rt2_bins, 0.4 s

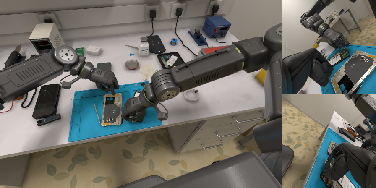R 359 -63 26, -6 2 -100, 31 95 0, 2, tips 15 28 91, 15 48 92, 6 38 52, -9 35 47, -18 35 43. L 479 -13 64, -12 -25 -96, 39 88 -28, 0, tips 17 -37 67, 15 -39 104, 5 -36 62, -8 -34 55, -18 -32 50. Base. Head -17 52. Camera 125 -22 492, 58 -18 -79, -29 -96 0

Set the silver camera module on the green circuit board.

0 148 122 121 127 127 89 255 128 128 128 128 128 128 128 128 128 128 128 128 128 128 128 128 128 128 128 128 128 255 128 128 128 128 128 128 128 128 128 128 128 128 128 128 128 128 128 128 128 128
